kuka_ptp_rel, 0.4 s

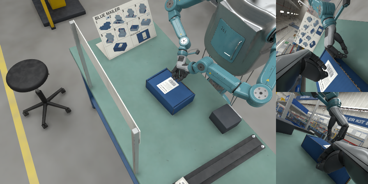R joints 45 44 -90 117 -20 -34 90, 385 -27 41, 19 44 -88, 78 47 41, 4, tips 15 37 125, 21 56 126, 4 56 126. L joints 68 32 -81 110 54 -53 -9, 455 17 124, 31 4 -95, -14 99 -1, 6, tips 15 -37 125, 21 -57 125, 4 -57 125. Torso joints 352. Base. Camera 1031 591 1135, -27 -49 -83, -88 48 0

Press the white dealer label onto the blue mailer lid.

R: PTP_REL {A1 0.02, A2 -0.10, A3 0.05, A4 -0.22, A5 0.06, A6 0.14, A7 0.01}
R: GRIP(3.9)
R: SET_middle({middle_x -0.5, middle_y 1.0, middle_z 0.5})
L: PTP_REL {A1 1.72, A2 9.06, A3 2.19, A4 5.43, A5 6.82, A6 0.12, A7 -4.63}
L: GRIP(6.1)
